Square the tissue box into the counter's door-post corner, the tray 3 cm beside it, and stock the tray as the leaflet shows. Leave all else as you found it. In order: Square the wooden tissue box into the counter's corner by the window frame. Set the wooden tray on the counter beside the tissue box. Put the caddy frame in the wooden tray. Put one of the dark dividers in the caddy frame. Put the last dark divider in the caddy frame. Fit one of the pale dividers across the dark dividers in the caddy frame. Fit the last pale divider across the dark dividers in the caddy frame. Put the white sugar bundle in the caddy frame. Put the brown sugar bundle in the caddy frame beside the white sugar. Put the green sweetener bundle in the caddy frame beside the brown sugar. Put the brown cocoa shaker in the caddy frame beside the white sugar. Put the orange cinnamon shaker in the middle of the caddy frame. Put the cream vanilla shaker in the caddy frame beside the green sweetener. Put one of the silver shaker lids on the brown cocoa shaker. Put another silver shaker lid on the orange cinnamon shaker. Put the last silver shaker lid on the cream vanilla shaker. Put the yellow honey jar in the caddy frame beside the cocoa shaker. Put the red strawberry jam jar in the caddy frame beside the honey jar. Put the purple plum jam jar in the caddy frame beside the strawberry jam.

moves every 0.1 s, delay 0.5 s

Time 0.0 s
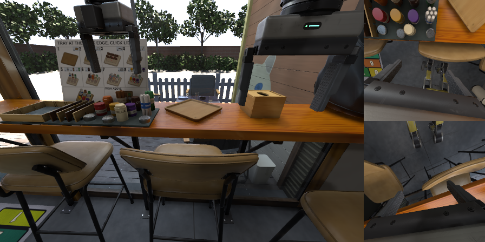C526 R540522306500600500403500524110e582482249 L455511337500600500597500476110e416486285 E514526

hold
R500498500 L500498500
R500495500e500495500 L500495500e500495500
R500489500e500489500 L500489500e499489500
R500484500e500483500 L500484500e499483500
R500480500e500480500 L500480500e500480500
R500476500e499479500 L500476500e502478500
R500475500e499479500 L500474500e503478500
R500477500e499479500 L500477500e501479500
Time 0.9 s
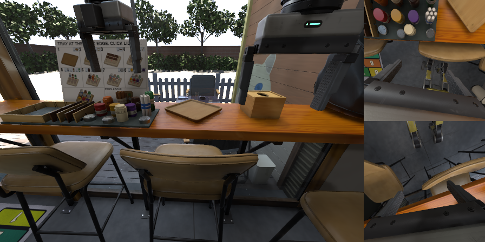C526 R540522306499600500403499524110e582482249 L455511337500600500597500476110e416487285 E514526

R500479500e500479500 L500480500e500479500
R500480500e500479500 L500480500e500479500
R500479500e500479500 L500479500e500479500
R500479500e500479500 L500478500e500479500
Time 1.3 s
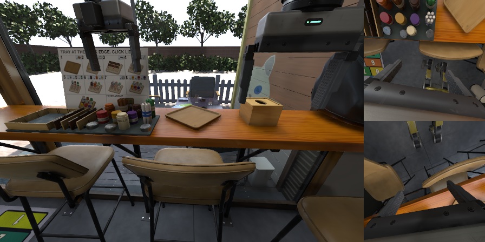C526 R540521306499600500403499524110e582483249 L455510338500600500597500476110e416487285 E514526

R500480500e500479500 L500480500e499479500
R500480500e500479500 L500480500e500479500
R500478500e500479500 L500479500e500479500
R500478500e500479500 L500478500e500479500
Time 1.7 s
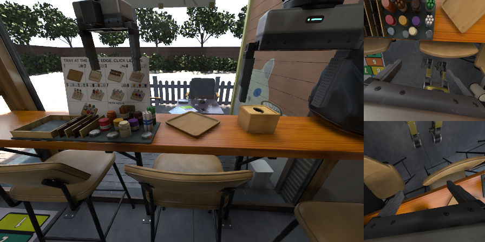C526 R540521306500600500403500524110e582483249 L455509337500600500597500476110e417487285 E514526

R500479500e500479500 L500479500e500479500
R500480500e500479500 L500480500e500479500
R500480500e500479500 L500480500e500479500
R500480500e500479500 L500479500e500479500
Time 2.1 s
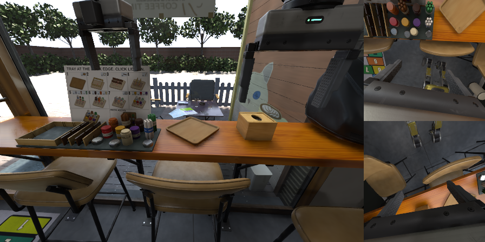C526 R540521306500600500403500524110e582483249 L455510337500600500597500476110e417487285 E514526

R500480500e500480500 L500480500e500479500
R500480500e500480500 L500480500e500480500
R500480500e500480500 L500481500e499480500
R500482500e501480500 L500482500e498480500
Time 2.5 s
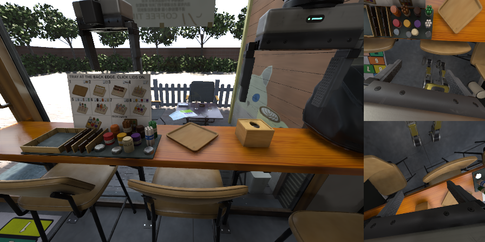C526 R540521306500600500403500524110e582483249 L455509337500600500597500476110e417487285 E514526

R500485500e502480500 L500485500e496481500
R500490500e502486500 L500490500e497487500
hold
hold
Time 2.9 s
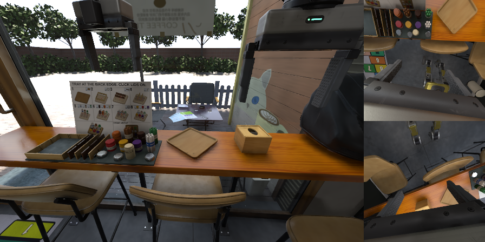C526 R540521306500600500403500524110e582483249 L455509337500600500597500476110e417487285 E514526

hold
hold
E500501
L500499500 E497512
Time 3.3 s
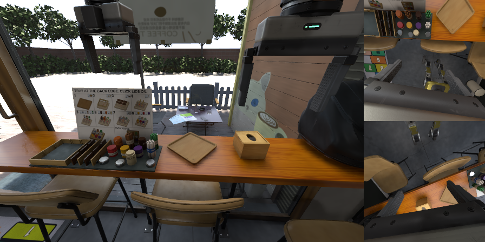C526 R540523306500600500403500524110e583482249 L455512337500600500597500476110e416486285 E514526

E492528
E490538
E491531
hold
hold
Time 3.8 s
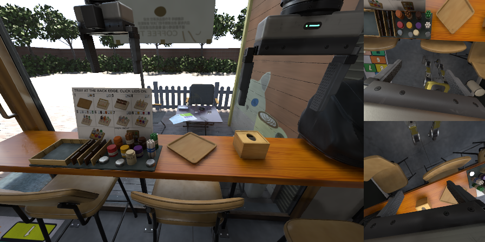C526 R540522306499600500403499524110e583482249 L455511337500600500597500476110e416486285 E514526

hold
hold
hold
hold
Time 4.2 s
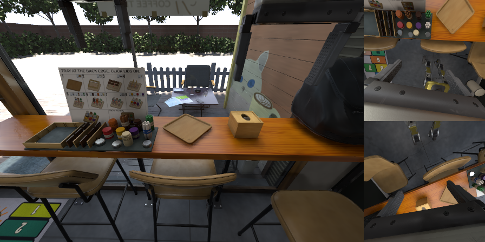C534 R537519308499600500402499521110e582479253 L451508336500600500598500479110e414483282 E512534

hold
B500500506
B500500517
B500500531
L498500500 B500500543
R498500501 B500500554
B500500563
L499500499 B500500569
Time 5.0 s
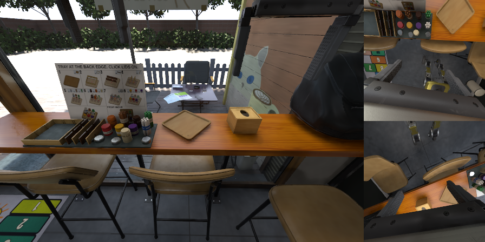C534 R537519308499600500402499520110e581478253 L451507336500600500598500480110e413483282 E512534

B500500573
B500500576
B500500575
B500500572
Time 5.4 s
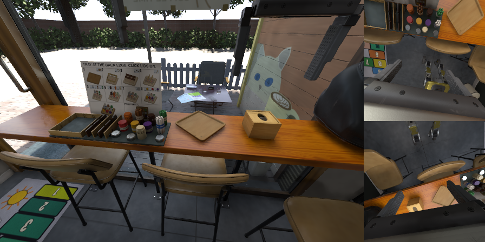C534 R537519308499600500402499520110e580478255 L450507336500600500598500480110e412483280 E512534

B500500566
B500500558
B500500548
B500500537
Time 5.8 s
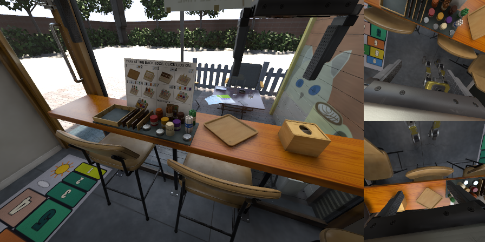C534 R536519308500600500402500520110e581478253 L450508336500600500598500480110e413483282 E512534

R501500499 L501500501 B500500525
B500500512
R502500500 L502500500
hold
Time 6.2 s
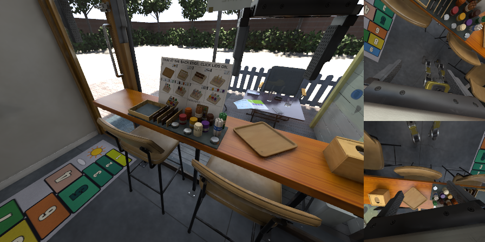C534 R536519308500600500402500520110e580478255 L450508336500600500598500480110e412483280 E512534

hold
hold
hold
E487502
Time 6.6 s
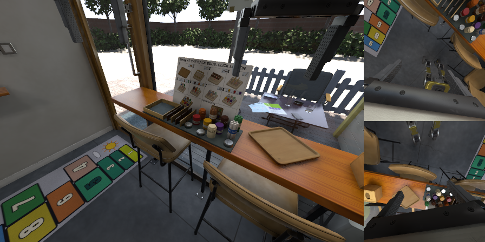C534 R536519308500600500402500520110e581478253 L450508336500600500598500480110e413483282 E512534

E461504
E427508
E395511
E373514
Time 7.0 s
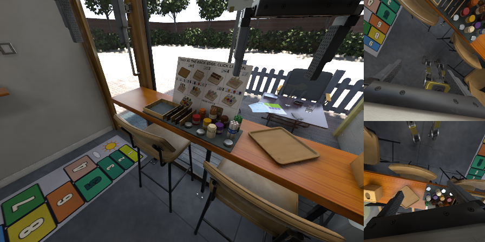C534 R537519308500600500402500520110e582478253 L451508336500600500598500480110e413483282 E512534

E366515
E374514
E398511
E433507
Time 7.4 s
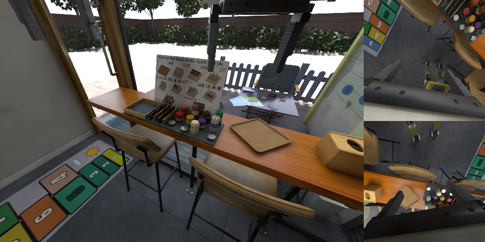C536 R521518314500600500400500502110e575478269 L431507326500600500600500498110e404482265 E501536

hold
hold
hold
hold
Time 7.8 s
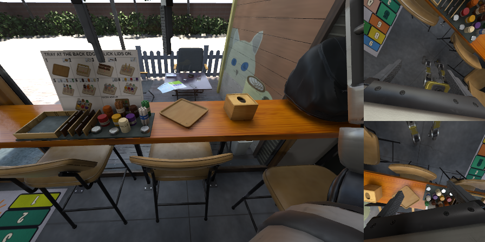C539 R471517314500600500414499449110e541476304 L388506276500600500586500551110e398481211 E469539

hold
hold
R506505507500504500460
R513510515500509500460
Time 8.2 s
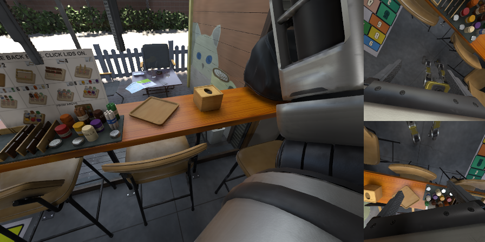C540 R456516308500600500424500435110e527476310 L381505257500600500576500565110e402480195 E459540

R521517524500516500460
R528522531500520500480e529507511
R531524535500522500500e532510512
R532524536500523500500e531518517
R532525536500524500500e530521517
R532526537500524500500e529524516
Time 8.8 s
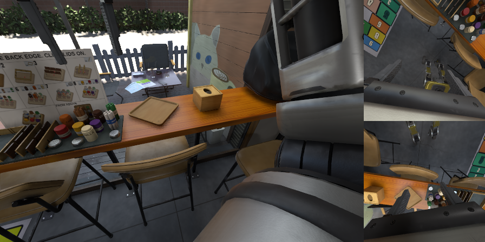C540 R459519311500600500420500440070e530477312 L381505257500600500576500565110e402480195 E459540

R531525536501523500500e527525515
R532525536500523499500e525527514
R532525536500523499500e524527511
R532526537500524500500e523526508
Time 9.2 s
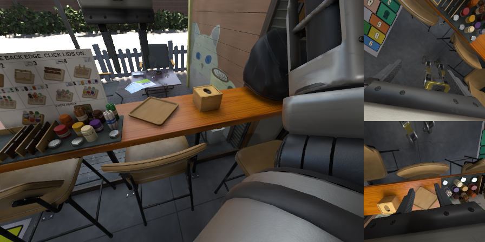C540 R471529326499600500405499468050e543482318 L381505257500600500576500565110e402480195 E459540

R531525537501524500500e521527507
R531525536501523500500
R532525536500523499500
R532525536500523499500e514523504
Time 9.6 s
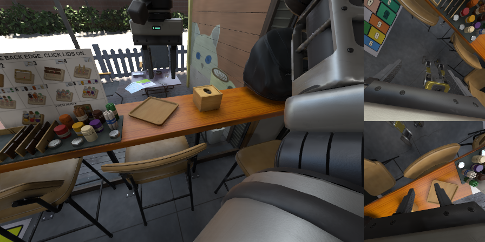C540 R485540341500600500400500503050e555493325 L381505257500600500576500565110e402480194 E459540

R531525536501523500500e513523503
R532526536501523500500e510522503
R532525537500524500500
R531525537500524500500
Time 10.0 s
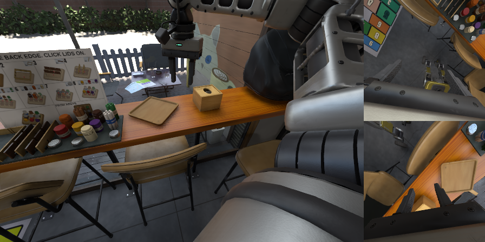C540 R497549355499600500406499534050e564504328 L381505257500600500576500565110e402480195 E459540

R531525536501523500500
R531524535501522499500
R526521530501519500500
R519516524501515500500
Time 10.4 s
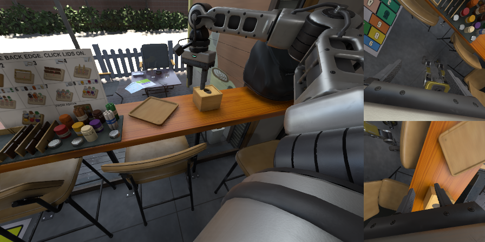C540 R513562373500600500426500567050e569514329 L381505257500600500576500565110e402480194 E459540

R512510516501510500500
R507506509501506500500
R503502504
hold
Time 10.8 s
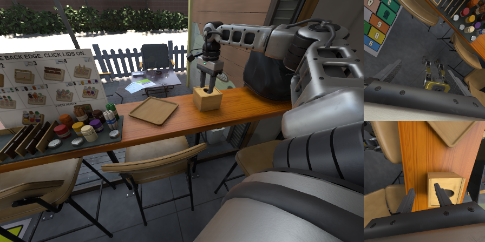C540 R527573389500600499454501589050e569519331 L381505257500600500576500565110e402480194 E459540

hold
hold
hold
R502506502
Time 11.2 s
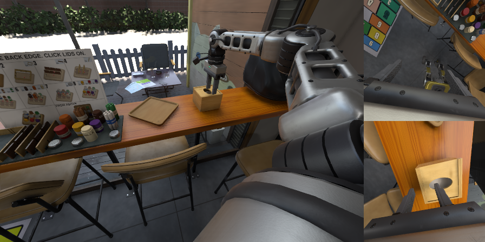C540 R533578396500600500470500595050e567521332 L381505257500600500576500565110e402480194 E459540

R503512503
R502516503
R501517501
R500514500
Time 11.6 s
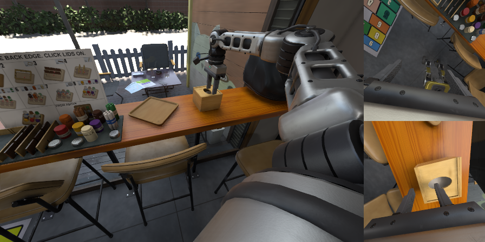C540 R533578396500600500470500595050e566521332 L381505257500600500576500565110e402480194 E459540

R500511500
R500507500
R500504500
hold
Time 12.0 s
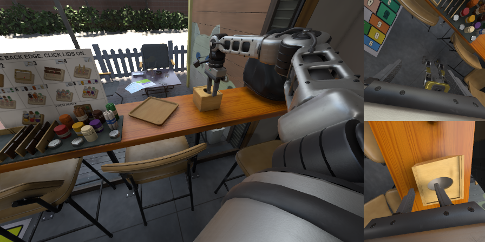C540 R534583397500600500470500595050e566522333 L381505257500600500576500565110e402480194 E459540

hold
R500500500500500500460
R500500500500500500460
R500500500500500500460
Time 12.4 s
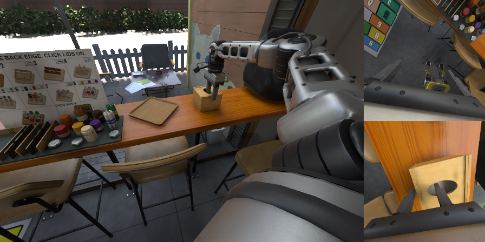C540 R534588397500600500470500595050e566524333 L381505257500600500576500565110e402480194 E459540

hold
hold
R500500500500500500500
hold
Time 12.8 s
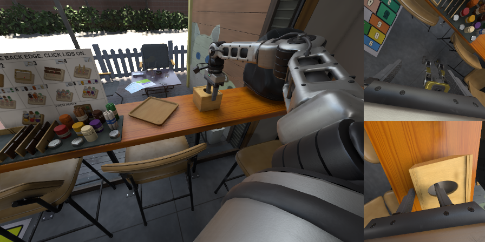C540 R534588397500600500470500595041e566524333 L381505257500600500576500565110e402480194 E459540

hold
R500490500
R500478500
R501464496500504500500
R502456490500508500500
R503453483501513500500
R501456477501517500500
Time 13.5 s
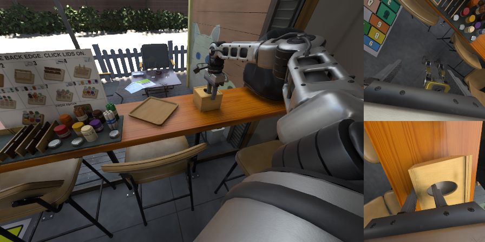C540 R534588397500600500470500595036e566524333 L381505257500600500576500565110e402480194 E459540

R493466470500519500500
R482477463500520500500
R474488458500520500500
R469496456500519501500
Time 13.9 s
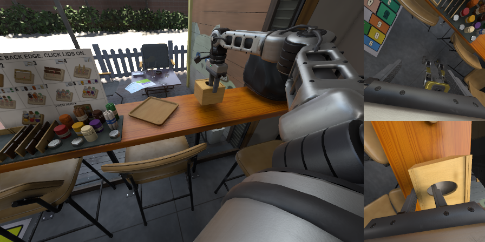C540 R534577396500600500474501597036e568520331 L381505257500600500576500565110e402480194 E459540

R467499456500519501500
R467499455500519500500e501495498
R466499455499519500500
R466499455499519501500
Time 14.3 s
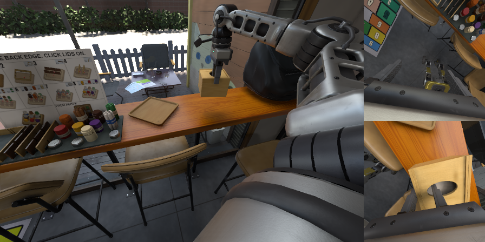C540 R533561385500600500499500600036e575519327 L381505257500600500576500565110e402480194 E459540

R466499455500519501500
R467499455500519500500
R467499455500518500500e481482505
R468500457500517500500e479480504
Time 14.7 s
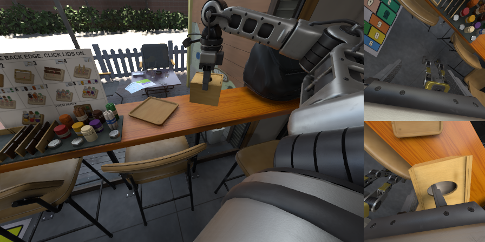C540 R520559367500600501528499596036e577519326 L381505257500600500576500565110e402480194 E459540

R474500465499515500500e480482503
R481500474499511500500
R488500484500507500500
R494500491500504500500
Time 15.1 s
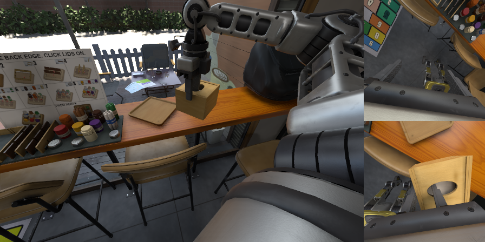C540 R504558345500600501557499582036e573515327 L381505257500600500576500565110e402480194 E459540

R498499496
R499499498
hold
hold
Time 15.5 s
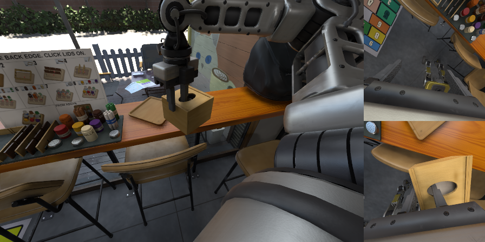C540 R493558330500600500573500568036e565507329 L381505257500600500576500565110e402480195 E459540

hold
B501500502
B503500507
B506500516
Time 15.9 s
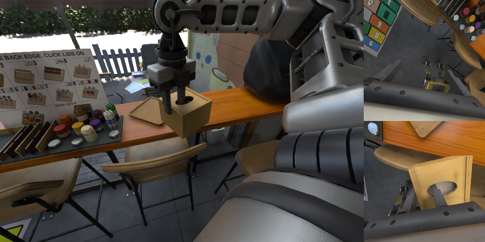C540 R491558328500600500576500565036e563506329 L381505257500600500576500565110e402480194 E459540

B510500525
B514500534
B517501542
L499501499 B519501549
R498499500 B521501556
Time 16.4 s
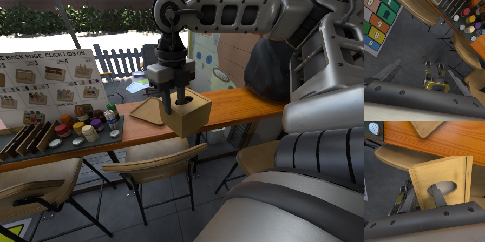C540 R491558328500600500576500565036e563506329 L381505257500600500576500565110e402480194 E459540

B524501562
B527502567
L499500500 B529502572
B530502576
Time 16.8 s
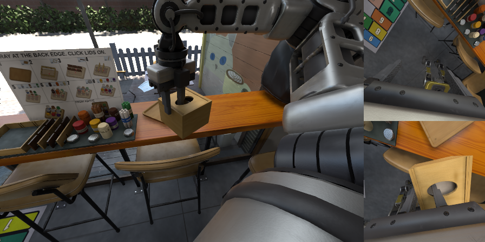C540 R491558328500600500576500565036e563506329 L381505257500600500576500565110e402480194 E459540

B531502579
B531503581
B532503583
B532502583
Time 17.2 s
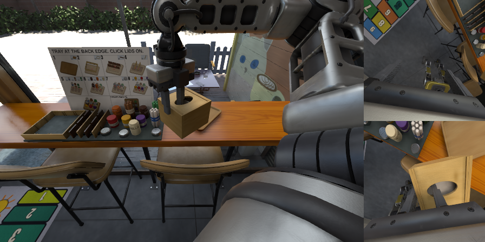C540 R491558328500600500576500565036e563506329 L381505256500600500576500565110e401480194 E459540

L500500499 B532502582
B531502580
B530502577
B529502573
